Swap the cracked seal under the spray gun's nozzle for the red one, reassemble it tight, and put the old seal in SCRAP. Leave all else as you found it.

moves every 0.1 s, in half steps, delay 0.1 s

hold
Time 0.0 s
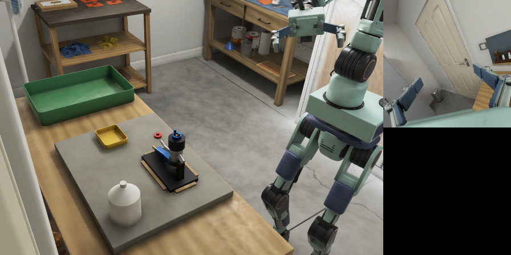C536 R577582456478507403405522523138e667543554

hold
Re495502513
hold
hold
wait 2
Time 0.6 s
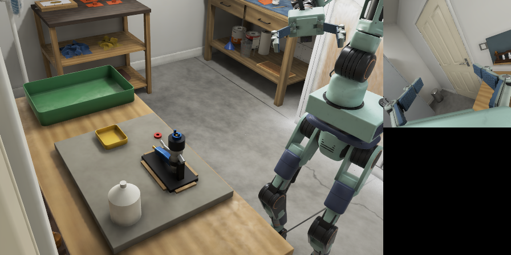C536 R577583456478507403405522523138e667543556

B504497500
B512490500
B522482500
B530476500
B536472500
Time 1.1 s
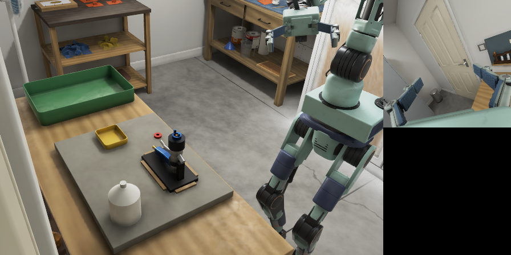C536 R568582456477507403405522524138e656543555

B537471500
B535472500
B529477500
B521483500
B511491500
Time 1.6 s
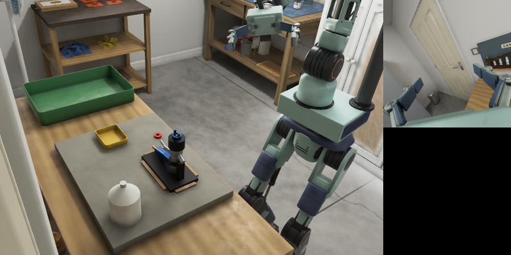C536 R544583455478507403405522523138e634543555

hold
hold
hold
hold
hold
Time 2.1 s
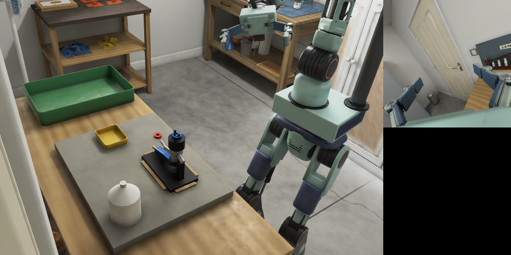C536 R543582455478507403405522523138e633543555

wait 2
R496502499501500498500
R492504499501500496500
R484508496503498493500
R474514494505498487500
R467520492507496481500
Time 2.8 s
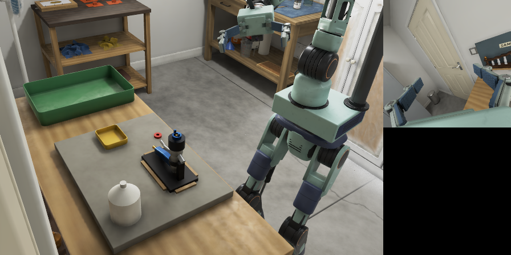C536 R540584455479510403406526523138e629542551

R462526492509496478500
R456536492512498475500
R452544492517500472500
R449554493520500469500
R446562496523500468500
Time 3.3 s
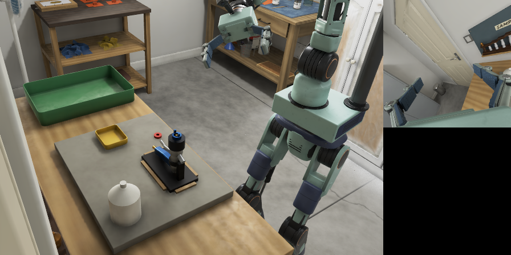C536 R528594452486526405414545525138e615540538

R444572500528502466500e436508433
R445580505535506464500e439514425
R450584507539508466500e443520418
R451586516543512467500e444526417
R455586522544514468500e448532416
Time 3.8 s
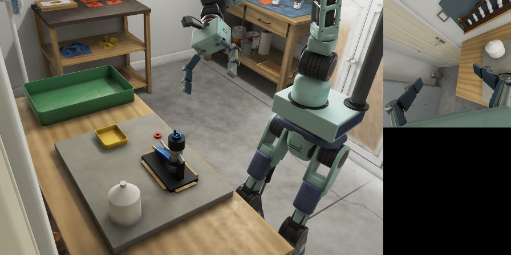C536 R514615453496558418433559545138e597545516

R458582525547518471500e454538418
R461576528550520476500e462542421
R466568532550520481500e466546421
R468558533549522484500e472548427
R473548531547522488500e478548434
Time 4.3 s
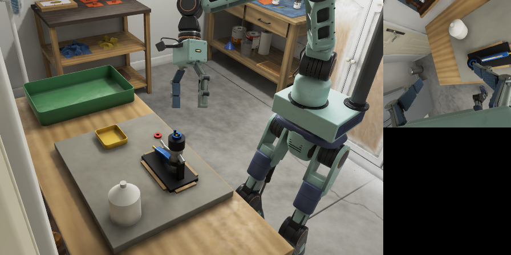C536 R503636461502589454457543580138e587557494

R477538528543520493500e482548440
R479530526540518496500e486544447
R483522521535516498500e489540455
R485516518530514501500
R489510513523512502500
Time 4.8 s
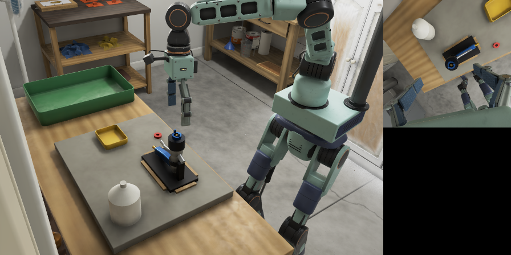C536 R497645468502599490475510596138e583569480

R493506508516508502500
R496502505508504501500
hold
hold
hold
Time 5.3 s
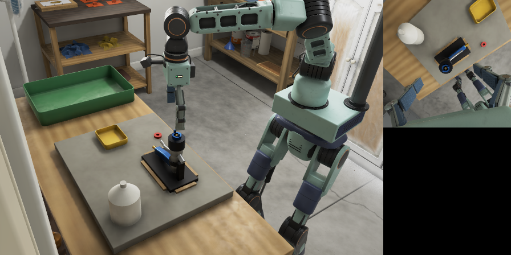C536 R495646469500600500480500598138e582571478

hold
R503516499500500500460
R504534495500498500460
R507556492500498500460
R507572492500498500460
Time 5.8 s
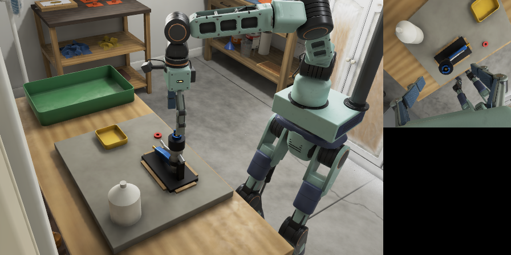C536 R496653468500600500479500598116e583573476

R504568495500498500460
R501554498502500501472
R500538500501500503500
R501526498499500502469
R502512501
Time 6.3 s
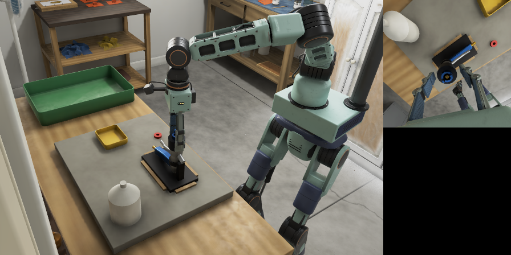C536 R497667468500600500478500598068e582577473

R499506502
hold
hold
hold
R499502502500492500500
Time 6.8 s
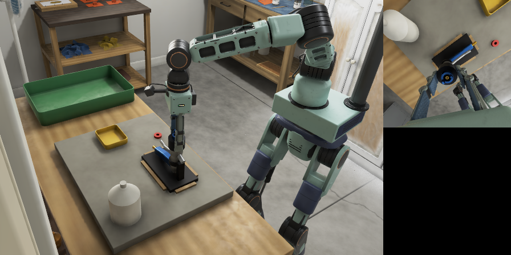C536 R497668468500600500479500598052e582577473

R499502502500454500500
R499502502500412500500e494486515
R501500503501394498500
R501500503501392498500
R501502503501392498500
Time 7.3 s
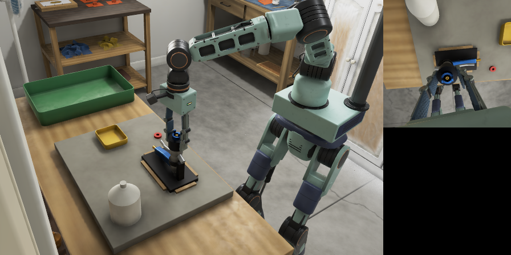C536 R497667468500600500418500558051e581572478

R501502503500392500500
R501502503500392500500
R499502504501392498500
R499502504500392500500
R499502504500392500500
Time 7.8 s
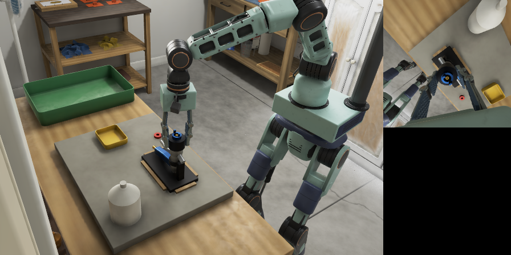C536 R497667468500600499408500460051e578567486

R499502504502392501500
R499502504502394501500e490492520
R499502504500394500500
R497502503500394500500
R497502501502392501500
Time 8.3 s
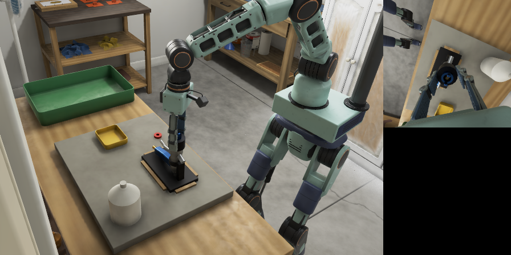C536 R497667468500600499486499401051e575564493

R497502501502392501500
R497502501501394498500
R497502501501392498500
R497502501500392500500
R497502501500394500500
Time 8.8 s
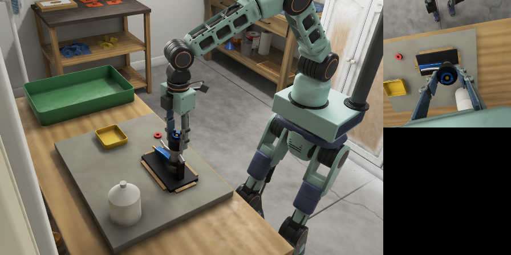C536 R497667468500600500577500436051e571562500

R498502499500394500500
R498502499500392500500e492498516
R498502499500394500500
R500502500500392500500
R500502500500392500500
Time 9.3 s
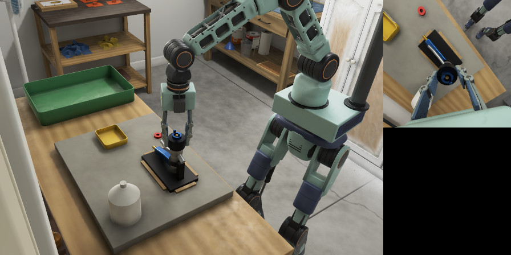C536 R497667468500600500595500532051e569562505

R500502500500394500500
R500502500500394500500
R500504500501392498500
R500504500501392498500
R502504501501394498500
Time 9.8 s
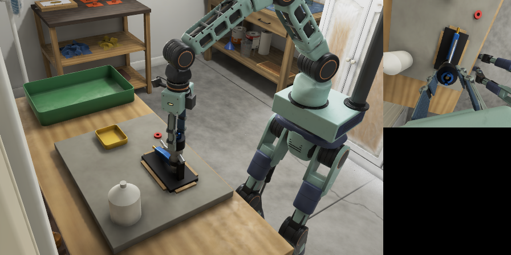C536 R497667468500600500521500598051e565562512

R502504501501394498500
R502504501503402499500
R502504501503438499500
hold
hold
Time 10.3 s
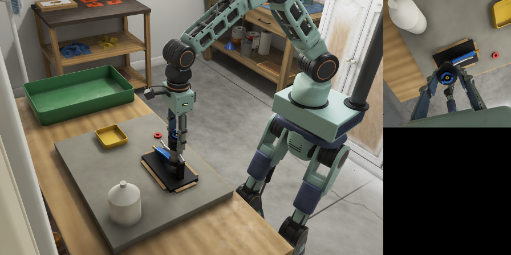C536 R497667468500600499455500589051e562562516

hold
R501502503501500498513
hold
R500500500502502501500
R501498498502510501500
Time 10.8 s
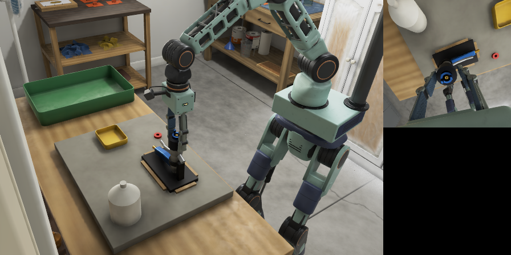C536 R497667468500600500455500589064e562563516

R501500498500546500500
R500500500500586500500
R499500502500602500500e517496472
R500498500499606502500
R500498500501608503500
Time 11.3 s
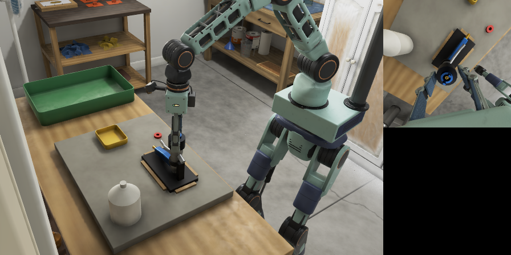C536 R497667468500600500528500596064e566562511

R500500500500606500500
R500502500500606500500
R500500500500608500500
R500500500500606500500
R500500500500606500500
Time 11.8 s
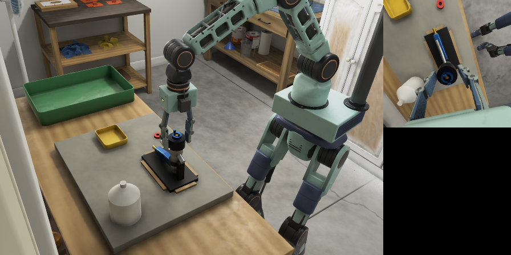C536 R497667468500600500596500527064e569562505

R500500500500606500500
R500500500500606500500
R500500500500606500500
R500500500500606500500
R500500500500608500500
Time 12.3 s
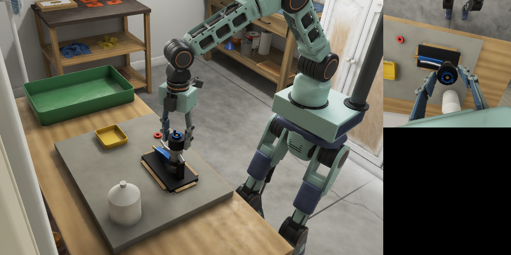C536 R497667468500600500573500432064e572562499

R500500500500608500500e514506469
R500500500500606500500
R500500500502606501500
R499500502502606501500
R500500500500606500500
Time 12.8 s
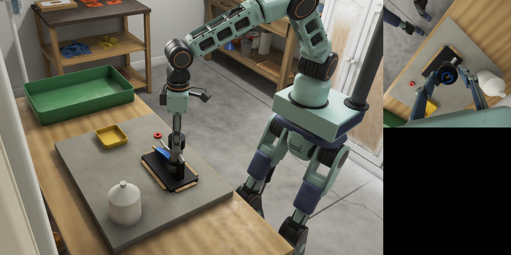C536 R497667468500600500480500402064e575564492

R500500500500606500500
R500500500500606500500
R501500498499606502500
R500500500500604500500
R500500500500606500500
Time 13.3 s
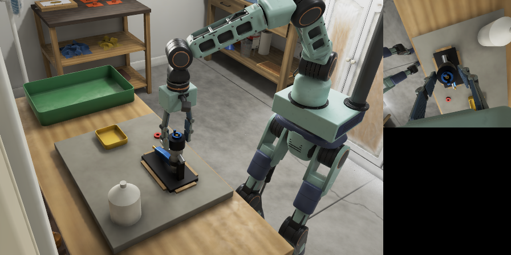C536 R497667468500600500406500465064e578567485

R498500499500608500500e512520468
R500500500500608500500
R500500500502606501500
R500500500500606500500
R500500500500606500500
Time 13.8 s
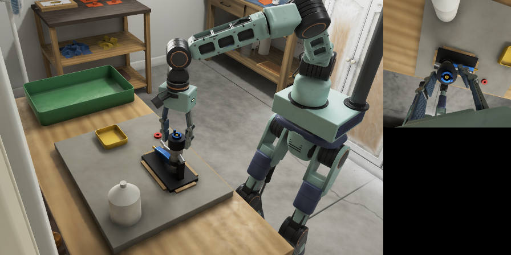C536 R497667468500600500422500562064e581572478

R500500500500606500500
R500502500500600500479
R500502500500560500500
R500502500502522501500
hold
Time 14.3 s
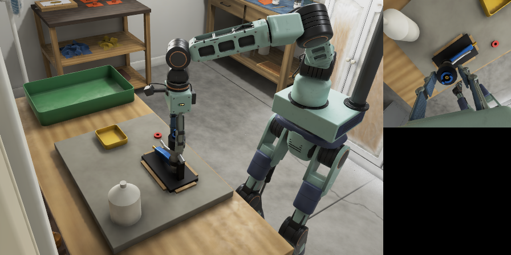C536 R497667468500600500479500598064e582576473

R500500500500492500500
R500500500500454500500e497494507
R499500502500414500500
R499500502500396500500
R499500502500394500500
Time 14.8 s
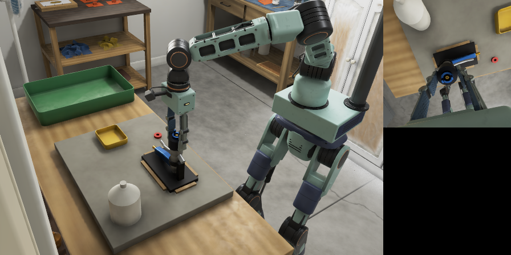C536 R497667468500600500431500573053e581573477

R499500502500392500500
R499500502500394500500
R499500502500394500500e490486522
R499502502501392498500
R499502502501394498500
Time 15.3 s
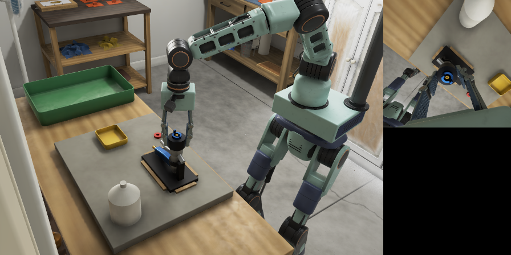C536 R497667468500600500402500479053e579568484

R499502502500394500500
R499502502501392498500
R499502502501392498500
R499502502501394498500
R499502502501394498500
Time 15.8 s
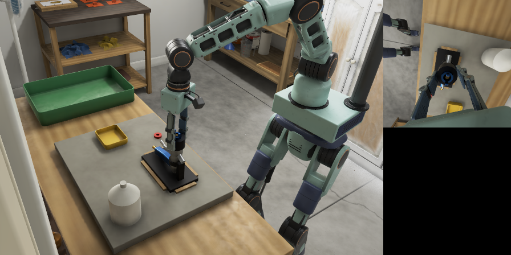C536 R497667468500600500466500406053e576564492

R499502502501394498500
R499502502501394498500
R499502502502394501500e492496516
R499502502502394501500
R499502502502392501500
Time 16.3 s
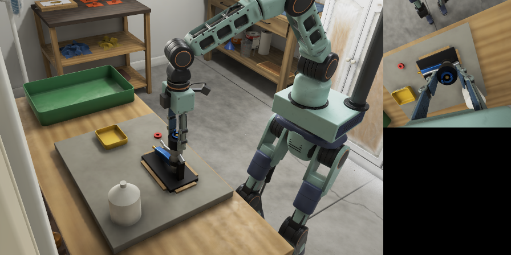C536 R497667468500600499563500422053e573563498

R499502502502392501500
R499502502502394501500
R499502502502394501500
R500502500502392501500
R500502500502392501500
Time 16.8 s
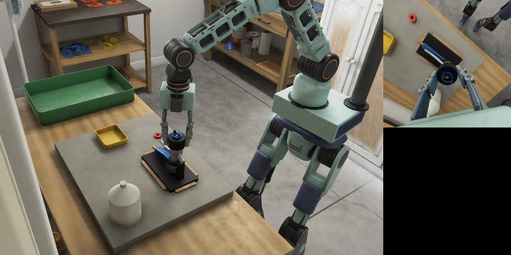C536 R497666468500600500599500512053e569562505

R500502500500392500500
R499502502500394500500
R499502502500394500500
R499502502501394498500e490502515
R500502500501392498500
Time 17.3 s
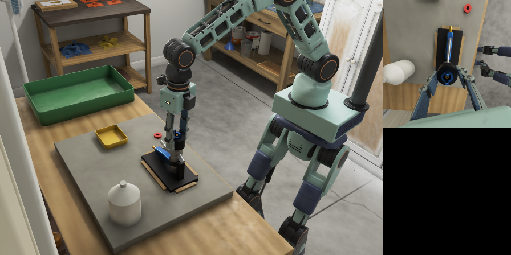C536 R497666468500600500541500591053e566562511

R500502500501394498500
R499502502501394498500
R499502502500402500500
R499504502502440501500
R499504502502478501500
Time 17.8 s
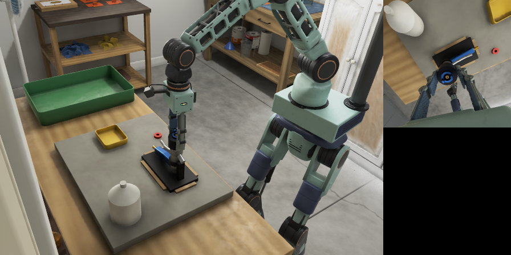C536 R497666468500600499457500590053e563562516

hold
hold
R499502502502502501511
hold
R500500500
